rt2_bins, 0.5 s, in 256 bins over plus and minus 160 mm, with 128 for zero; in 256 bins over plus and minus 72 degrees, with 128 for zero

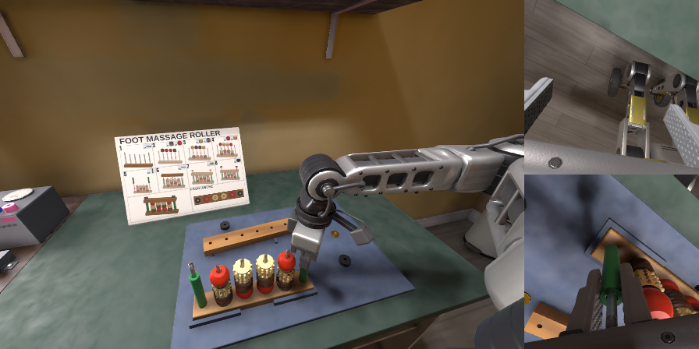R 306 -255 847, 0 0 -100, -57 82 0, 17. L 289 281 1016, 0 0 -100, 0 -100 0, 110. Base. Camera 119 -43 1217, 76 -41 -51, -48 -88 0

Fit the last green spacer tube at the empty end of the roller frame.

0 128 128 128 128 128 128 180 128 128 128 128 128 128 0 128 128 128
